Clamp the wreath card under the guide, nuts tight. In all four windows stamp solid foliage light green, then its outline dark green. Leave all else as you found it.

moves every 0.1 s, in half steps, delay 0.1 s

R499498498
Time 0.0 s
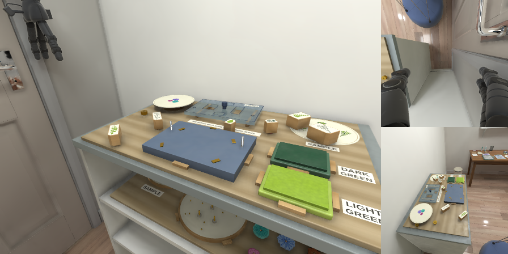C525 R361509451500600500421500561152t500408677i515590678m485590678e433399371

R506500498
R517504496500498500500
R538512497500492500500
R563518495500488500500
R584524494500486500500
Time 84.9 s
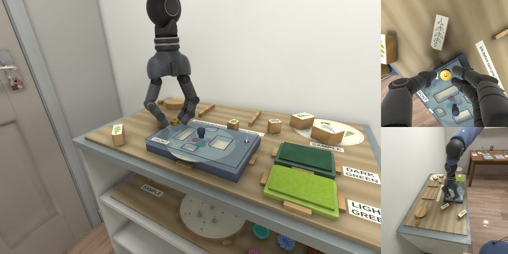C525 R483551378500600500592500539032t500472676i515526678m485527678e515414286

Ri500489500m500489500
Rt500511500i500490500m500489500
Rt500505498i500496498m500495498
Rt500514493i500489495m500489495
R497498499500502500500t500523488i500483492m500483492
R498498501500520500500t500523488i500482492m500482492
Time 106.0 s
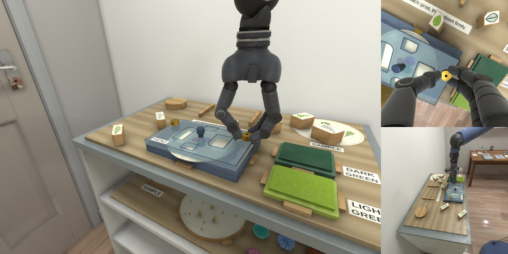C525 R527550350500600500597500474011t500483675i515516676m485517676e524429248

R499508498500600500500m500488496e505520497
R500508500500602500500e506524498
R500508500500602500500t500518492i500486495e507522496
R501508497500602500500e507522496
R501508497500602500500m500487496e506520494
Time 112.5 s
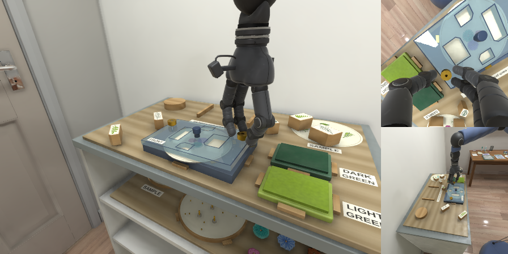C525 R525549348500600499468501595033t500472676i515527678m485527678e526439244

R498496501501438502500e498494501
R498498501501420502500
R499496503500408500500
R499496503502402499500e498490501
R498496501502400499500
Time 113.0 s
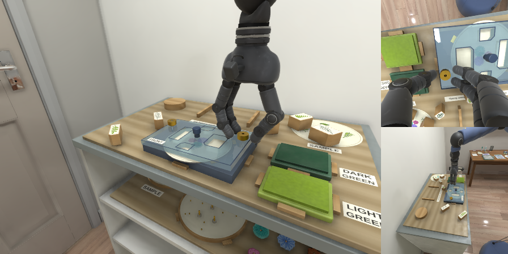C525 R525548349500600499421500561033t500472676i515527678m485527678e526437245

R498496501500400500500
R498498501500400500500e499494506
R497498502500400500500
R497496502500400500500e498490504
R495496503500400500500
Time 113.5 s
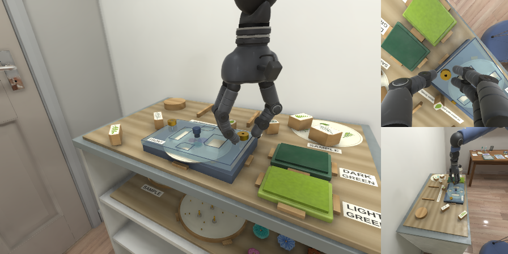C525 R526548349500600500403500476033t500472676i515527678m485527678e525434245

R495496503501400502500e498490504
R496496500501400502500
R496496500500402500500e498488504
R496496500502400499500
R494496502502400499500e497488502
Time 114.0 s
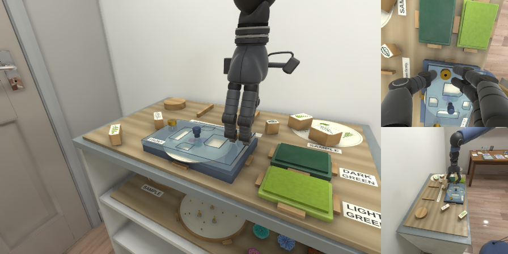C525 R525548350500600499459499409033t500472676i515527678m485527678e524430247

R494498499500400500500
R494496499500400500500
R494496499501400502500e497490502
R496496498501400502500
R496496498500402500500
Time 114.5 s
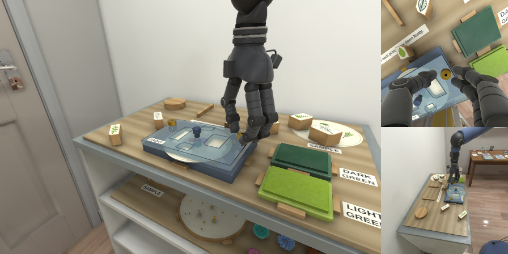C525 R524548350500600500547500412033t500472676i515527678m485527678e523427248

R496498498500402500500e496488505
R496496498500402500500e500500500
R496496498500406500500e506518494
R498500497500424500500
R499498498500460500500
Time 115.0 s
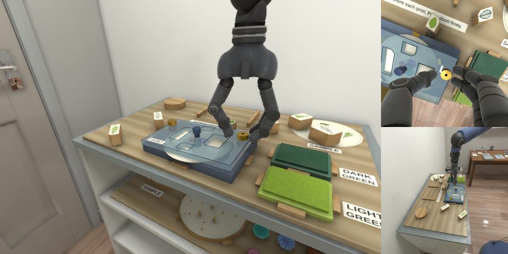C525 R524548349500600499598500480033t500472676i515527678m485527678e523426248

R497496499500488500500
hold
hold
Rt500506500i500493500m500494500
Rt500512500i500488500m500489500
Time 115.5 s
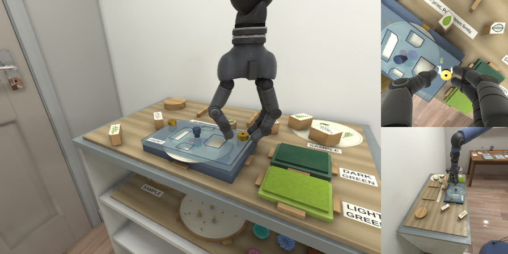C525 R524548349500600499600500498033t500472676i515527678m485527678e523426247

Rt500512500i500488500m500488500
Rt500505499i500495499m500496499
Rt500514493i500489495m500489495
Rt500524487i500481491m500481491
Rt500526486i500479490m500480491
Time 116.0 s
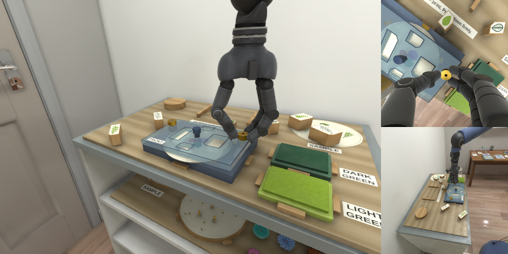C525 R524548349500600499600500498014t500481676i515518678m485518677e523426247

Rt500526487i500478490m500480491
Rt500526487i500476489m500478491
R497500499
R497504499
R498508501m500479491
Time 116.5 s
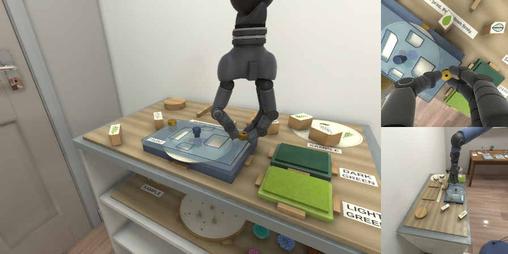C525 R524549349500600499600500498011t500484674i515518677m485516677e523426247

R498508501
R497510499
R497510499i500479491
hold
hold
hold
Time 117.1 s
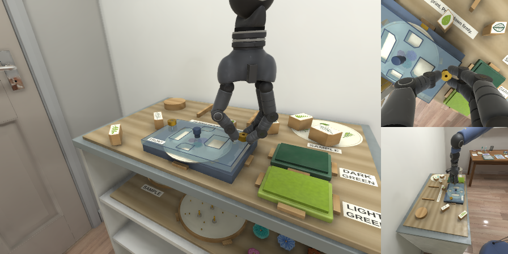C525 R524550349501600499600499498010t500483675i515516676m485516676e523427248

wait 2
R496512498
R496516498
R496518498
R496518498
R497518499
hold
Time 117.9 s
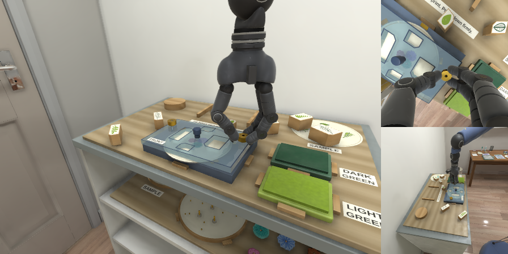C525 R524550349501600499600499498010t500483675i515516676m485516676e523427248

hold
R496518498
hold
hold
R496518498501512502500
R496518498501526502500
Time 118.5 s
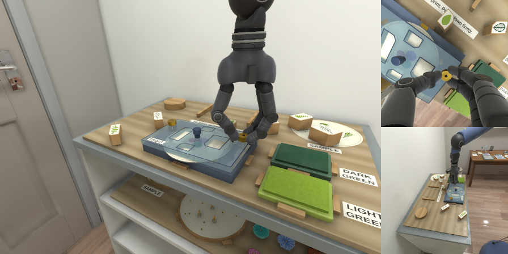C525 R524550349501600499600499497010t500483675i515516676m485516676e523427249

R496518498501544502500
R496518498500560500500e506518498
R497518499500578500500e506518501
R497518499500592500500e506522498
R499518498500598500500e507526496
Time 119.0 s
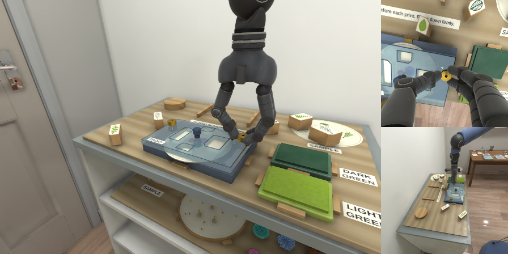C525 R524550350501600500586499449010t500483675i515516676m485517676e524429248

R499518498500598500500e508526497
R499518498500598500500e508528497
R499518498500598500500e507526496
R498518497500588500500e505522497
R498518497498572501500
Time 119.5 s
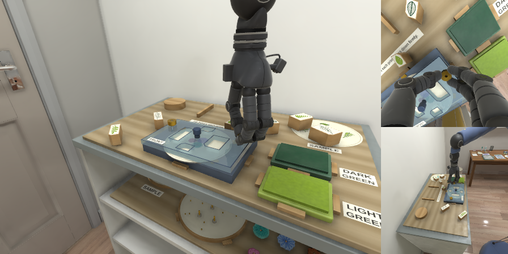C525 R525550350501600500517500401010t500483674i515516676m485517676e525433247

R498518497498544501500
hold
hold
R495518496
R495518496498506501500
R495518496498520501500
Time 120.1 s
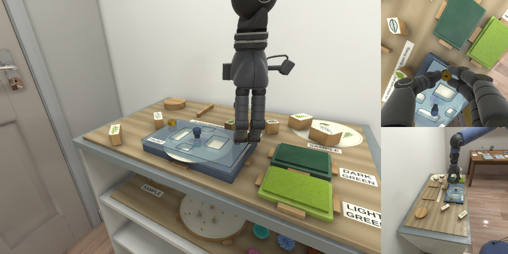C525 R525550350500600500492500400010t500484674i515516676m485517676e525434247

R497518495498538501500
R497518495500566500500e504516495
R497518495498588501500e505520497
R497518495498600501500e506524498
R497518495498602501500e506526498
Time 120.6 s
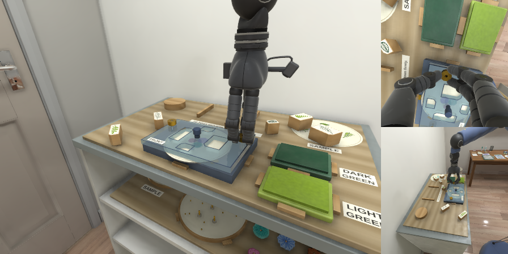C525 R526550350501600500451501413010t500484674i515516676m485517676e525435246

R496518493498602501500e505522497
R496518493498602501500e505522497
R496518493498604501500e505522497
R494518494499604503500e504522495
R494518494499602503500e504522495
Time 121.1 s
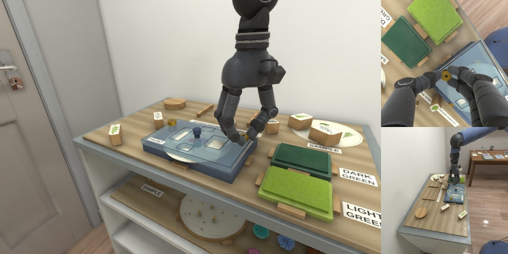C525 R526550349501600500401501484010t500484674i515516676m485517676e526438245

R494518494498602501500e505522497
R492518495498602501500e504522500
R492518495498602501500e503518498
R492516495498602501500
R493516497497602499500
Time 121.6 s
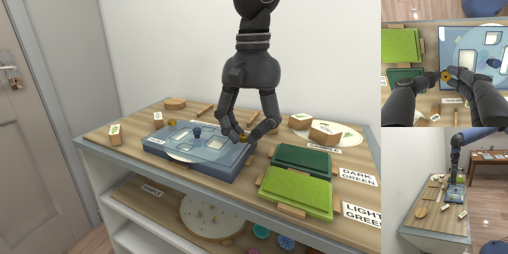C525 R526551349500600500426500567010t500482675i515514675m485516675e526441243

R493516497497602499500e504518502
R493516497497602499500e504516502
R497496499500492500500e501504497
Rt500531484
Rt500529485m500495498
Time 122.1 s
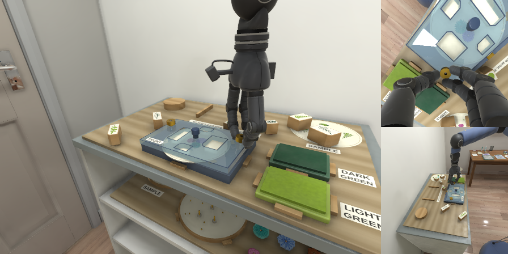C525 R526550349501600500474500597004t500483675i515520677m485500670e527443243

Rt500526486i500472489m500498500
hold
Rt500522490i500475491m500499500
R494500499t500509496i500489497
Rt500499500i500501500m500501500
Rt500498500i500502500m500503500
Rt500498499i500503500m500504500
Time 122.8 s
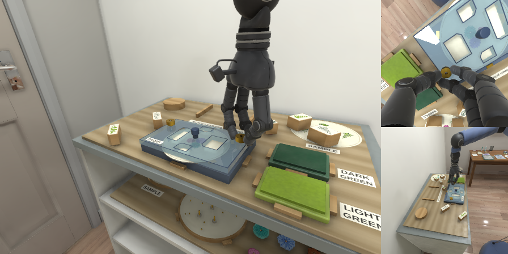C525 R526550349500600501467499595004t500483675i515521677m485497669e527443242

Rt500497499i500504500m500505500
Rt500490501i500510501m500522506
Ri500511501m500530508
R496500500i500511501m500537510
Rt500497501i500509501m500525506
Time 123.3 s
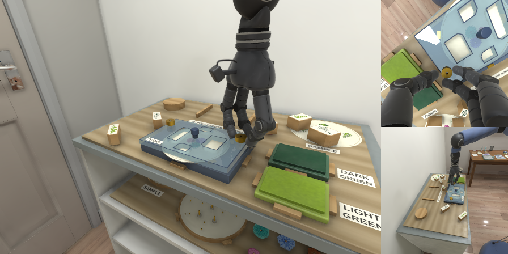C525 R526550348501600501467500594024t500474676i515529677m485512673e527443243

Rm500506502
Rt500499500i500505501m500498501
hold
Ri500502501m500497501
Ri500500501m500497501
R496500498i500499500m500497500
R492496495i500498500m500496500e497488507
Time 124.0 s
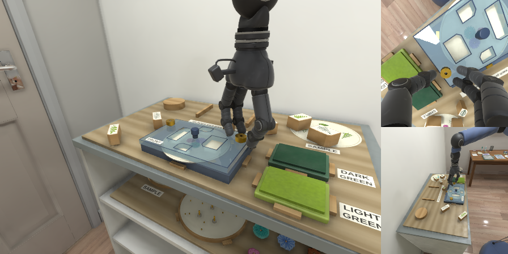C525 R526550349501600501467499594041t500471676i515537679m485531678e527443243

R491494496i500497500e495480508
R489492498498500501500i500497500e495478508
R492492498i500495500m500500499
Ri500494500m500501500
hold
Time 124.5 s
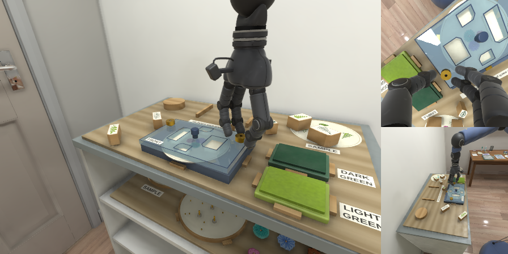C525 R524549348500600500467500594037t500470676i515533678m485527678e526439243

hold
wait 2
R497498499
hold
Re503492505
Re504488507
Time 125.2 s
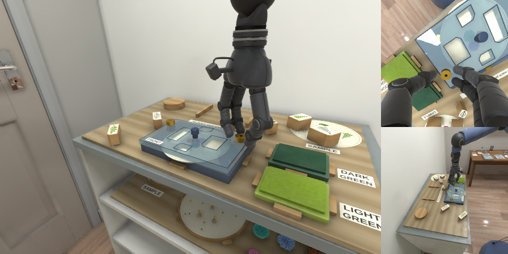C525 R524549348500600500467500594035t500470676i515528678m485528678e526439243

Re504486507
Re503490505
R497498499e503486508
Re503484508
R497498499500500500500e504482507
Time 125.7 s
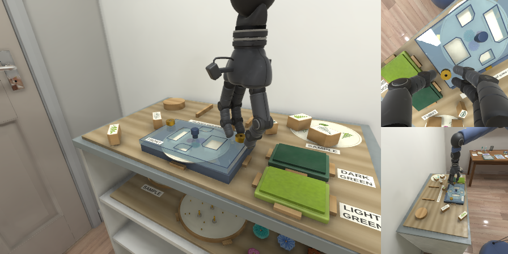C525 R524549348500600500467500594035t500470676i515528678m485528678e527434245

Re504482507
Re504480507
Re504480507
Re505478508
Re505478508
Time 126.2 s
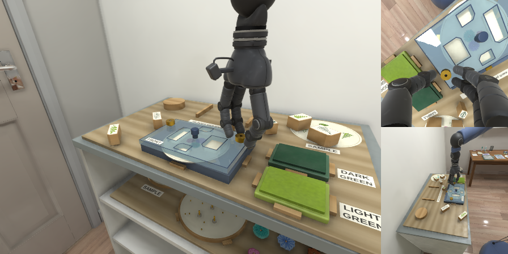C525 R524549348500600500467500594035t500470676i515528678m485528678e527428247

R497498499e504478510
Re504478507
Re504478507
Re504478510
Re504478510
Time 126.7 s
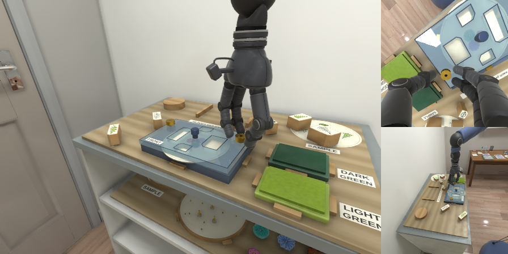C525 R524549348500600500467500594035t500470676i515528678m485528678e528421249

Re503478512
Re502478511
Re503484508
R496496498e503486508
Re502484506
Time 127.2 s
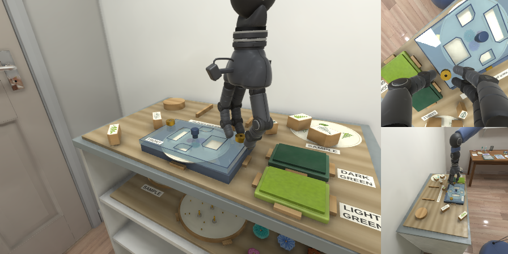C525 R524550348500600499467500594035t500470676i515528678m485528678e529414252

Re501486509
Re502492506
R497494499
Re500496504
R499496498
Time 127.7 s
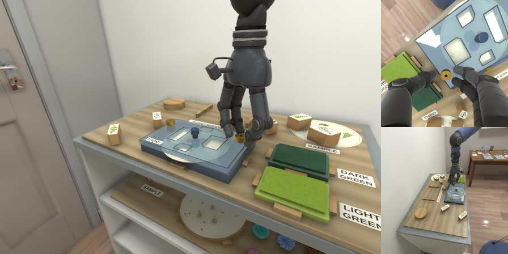C525 R524549348500600500467500594035t500470676i515528678m485528678e530410254

hold
Re500500504
hold
hold
hold
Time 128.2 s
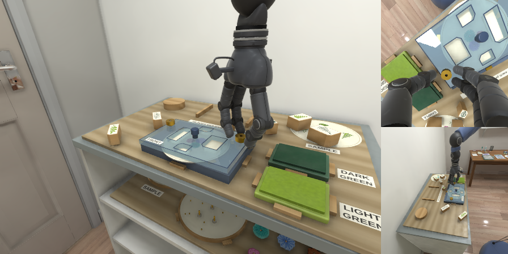C525 R524549348500600500467500594035t500470676i515528678m485528678e530409255

hold
R498494501499492498500e501512494
R500496500500482500500e501520490
R500496500500460500500e501520494
R501494502500438500500
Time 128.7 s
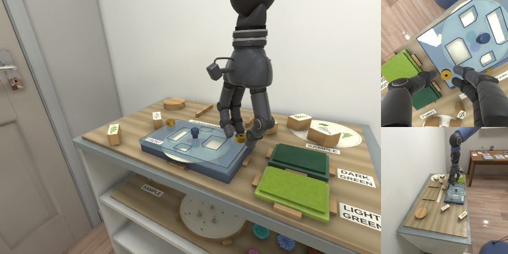C525 R524550348500600499461500592035t500470676i515528678m485528678e530411254

R498496501500418500500
R496500500500408500500e499492510
R499494503500402500500
R498494501500400500500e498482515
R499496503501398502500
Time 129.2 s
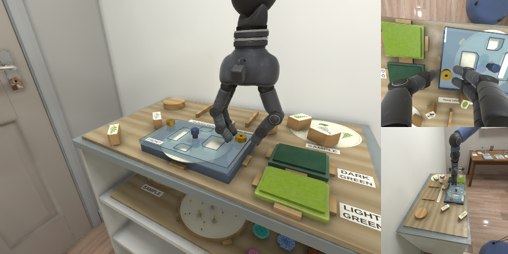C525 R525549349500600499410500544035t500470676i515528678m485528678e530410255

R497496502500398500500
R497496502500396500500e498482515
R495496503500396500500
R496496500500398500500e497478514
R497496502501398502500
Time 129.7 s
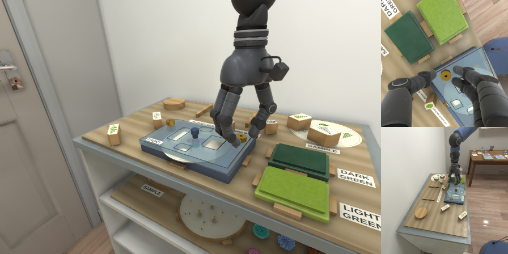C525 R525549349500600499411500454035t500470676i515528678m485528678e529404259

R497496502501398502500
R496496500500398500500e497482518
R494498499500398500500
R494496502500396500500e496476519
R494496499500396500500
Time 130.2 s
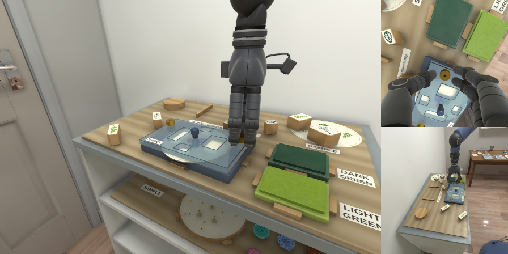C525 R524549350500600499484499401035t500470676i515528678m485528678e528398263

R494494499500398500500e495476518
R496496498501398502500
R494496499501398502500
R496496498500400500500
R496496498500402500500e498492511
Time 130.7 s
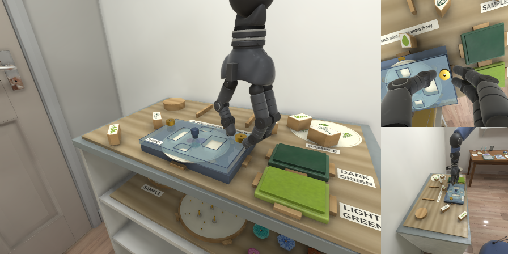C525 R524549349500600500569500428035t500470676i515528678m485528678e527392267

R494498499500406500500e506526487
R495498496500418500500e512554464
R497498495500450500500e511550469
R499496498500480500500
hold
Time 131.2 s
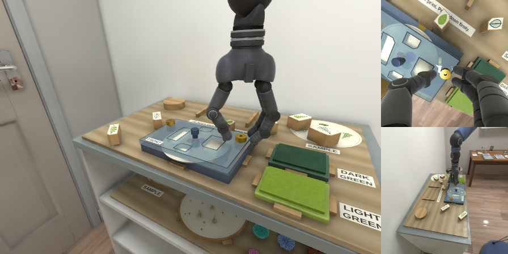C525 R524549349500600500600500493035t500470676i515528678m485528678e528397263

hold
hold
hold
hold
R496500500t500508500i500491500m500491500e502514499
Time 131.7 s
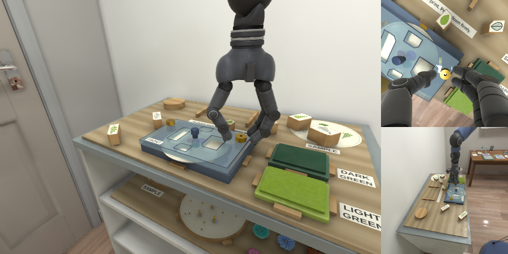C525 R523549349500600500600500495035t500470676i515528678m485528678e528397263

R492500503t500512500i500487500m500487500e502520496
Rt500512500i500487499m500487499e504524491
R496498500500502500500t500503499i500495499m500496499e504524488
Rt500510495i500491496m500491496e504524488
R496498500500506500500t500517492i500485494m500486494e504528488
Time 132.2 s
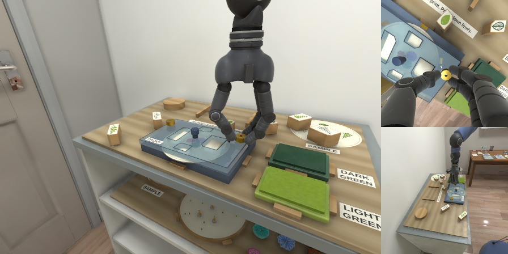C525 R523550349500600500600500495015t500481677i515518679m485518679e529401261

R496498500500526500500t500522489i500482492m500482492e505542482
R497496502500550500500t500525488i500479491m500480491e506554472
R497496502500574500500i500479491m500479491
R498496501500592500500t500525488i500479491
R499496503499600498500
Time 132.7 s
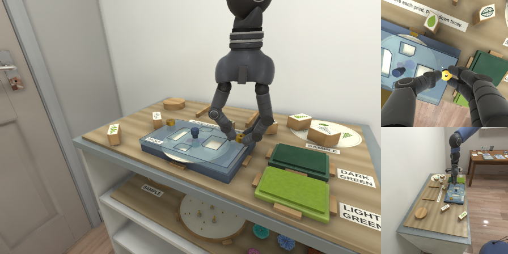C525 R523550350500600500593500463011t500483675i515516677m485517677e530411256

R499496503499604498500t500524488
R498496501502604499500
R500496500502602499500
R499496498500602500500e500512496
R499496498499604498500
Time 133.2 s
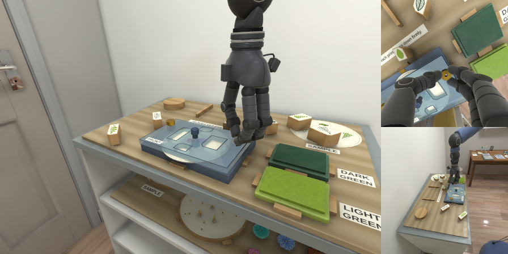C525 R524550350500600500528500404010t500483675i515516677m485517677e530417253

R499496498499604498500
R498496497500604500500
R498496497500602500500e500512493
R498496497499600498500t500524488i500481492
R496496498499598498500e501502502
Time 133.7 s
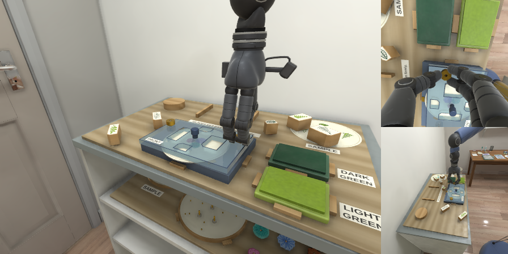C525 R525550350500600500440500420010t500483675i515516677m485516677e530420252

R495496496500598500500
R495496496500600500500
R495496496499602498500
R495496496499604498500e500508496
R493496497499602498500
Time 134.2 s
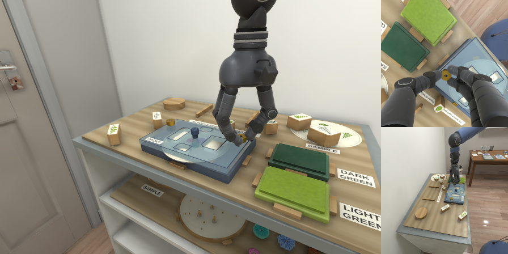C525 R525550349500600500400500496011t500483675i515515677m485516677e530422250

R493496497500602500500
R493496497500600500500e500516496
R493496497499600498500
R492496498499598498500
R492496498500598500500e500512496
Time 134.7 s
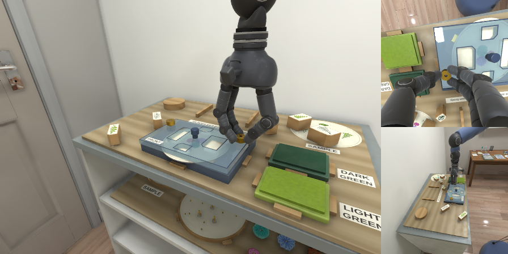C525 R525550349500600499435501576011t500483675i515515677m485517677e530425249

R493496500500600500500
R491496501499600498500
R491496501499600498500e499516498
R491498501500598500500e499512498
R494498502500598500500e499512498
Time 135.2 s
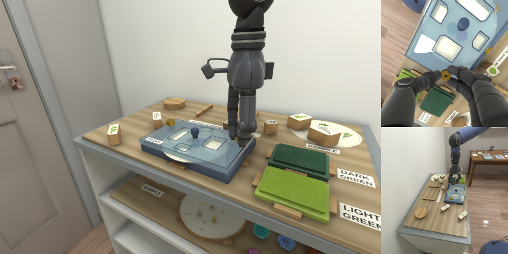C525 R524550348500600499517501598011t500483675i515515677m485517677e529428248

R494496502499598498500
R494498502499580498500
R494498502500552500500
R496496500500534500500e500502500
R496496500500530500500
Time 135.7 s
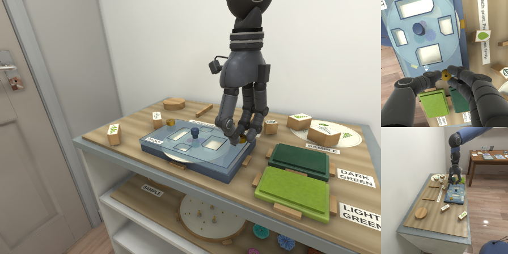C525 R523550349500600500578500562011t500483675i515515677m485517677e529431247

R496498500500530500500
R496496500500530500500
R496496500500522500500
hold
Ri500483493m500476490
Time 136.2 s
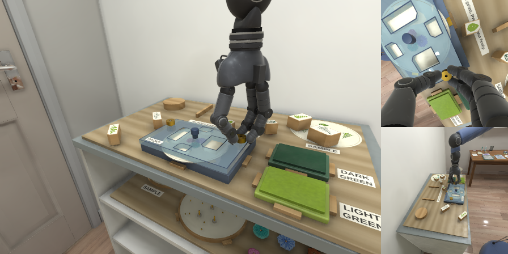C525 R523550349500600500591500542011t500483675i515514677m485519678e529431247

hold
Rt500522489i500485493m500478491
Rt500510496i500493498m500490497
R497494499500500500500t500499500i500501500m500500501
R497494499500494500500t500498500i500502500m500502500
R496494498500484500500t500498500i500503500m500502500
R498496497500462500500t500497499i500504499m500503499e501494497
R498496497500438500500t500493500i500509499m500506499
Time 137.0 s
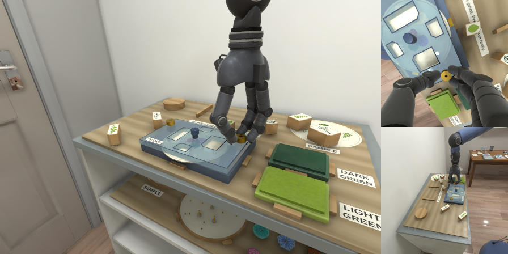C525 R523550349500600500588500547017t500480675i515517678m485521678e529431247

R499496498500418500500t500494501i500510500m500506500
R499496498501406502500t500495501m500503500e501488502
R501496497498402501500i500503501
R500496500500402500500t500498501
R500496500500402500500
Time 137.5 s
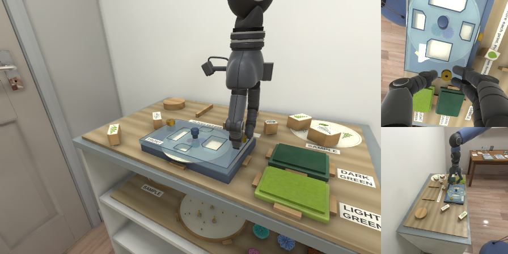C525 R523550348500600500534500594031t500473676i515527678m485527678e530428248

R499498498500402500500i500499500e500490504
R500496500500400500500
R501496502500400500500
R500498500500400500500e500492504
R499496503501400502500
